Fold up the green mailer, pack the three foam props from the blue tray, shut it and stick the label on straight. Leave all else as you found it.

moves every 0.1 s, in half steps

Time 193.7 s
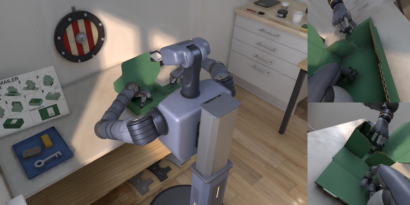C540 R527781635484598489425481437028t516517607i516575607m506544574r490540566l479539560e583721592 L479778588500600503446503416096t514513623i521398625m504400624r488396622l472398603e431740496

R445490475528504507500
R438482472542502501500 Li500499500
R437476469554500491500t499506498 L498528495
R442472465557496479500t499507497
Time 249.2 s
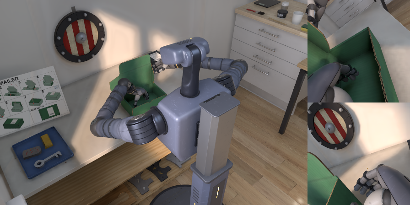C540 R494740623422541453448500586027t515529623i521570625m504571624r488570622l472570609e613714584 L471771585501600500435501424095t513507624i521396624m507399627r488394622l472399604e426735495

R574498527507496495500t500493501i500503500m500504501r500503500l501505500 L496412462499490502500t502502500i500501501m497498498r500502500l500499499
R571500506517490484500t500489501i500508500m500508500r500509500l501510500 L489422450500484500500
R562504477528482474500t500495500i500503500m500502500r500504500l500505500 L478436436498474499500t501498501i500503501m499501499r500503500l499499499
R556504449540476464500t500489500i500510500m500509500r500511500l500511500 L458450413498460499500l499498499
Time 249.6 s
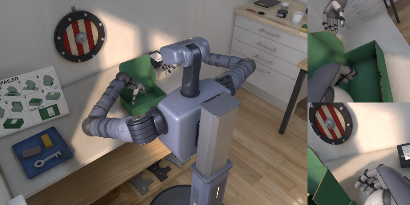C540 R510741624431555454442496581045t515517624i521577625m504578625r487577622l473580609e622709580 L469754574500600500446500416096t515509624i521397625m504397625r488397622l473401605e417729488

R549506431548472457500t500496500i500503500m500502500r500503500l500503500 L440462395500450500500m500501500
R545506426548472457500t500490500i500510500m500510500r500510500l500509499 L430476392500444500500t500499500
R541510431545474458500t500497500i500502500m500502500r500502500l500501500 L426486401498442499500t500497500i500503500m500503500r500503500l500499500
R540512433545474458500t500490500i500510500m500510500r500510500l500505499 L421492417498440499500t500492502i500504501m500502500
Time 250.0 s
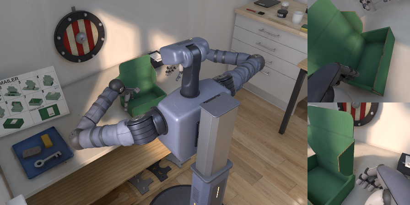C540 R522744609462587469425491565062t515509624i521585625m504586625r487586622l472589609e630700574 L454748552500600501485501401093t515507624i521399626m504399625r488398622l472401605e407727465

R538512432544474459500t500497500i500502500m500502500r500502500l500501500 L414496429498440499500t500498500i500502500m500503500
R539512430543474458500t501490500i500510500m500510500r500510500l500509497 L406498441498436499500t500493501i500503500
R536512435542476460500t501490500i500510500m500510500r500510500l500510496 L401500452498434499500t500501499i500501499m500503500r500503500
R523508462525484477500t500491500 L396504462497434501500t500496500i500502500l500502501e493480450
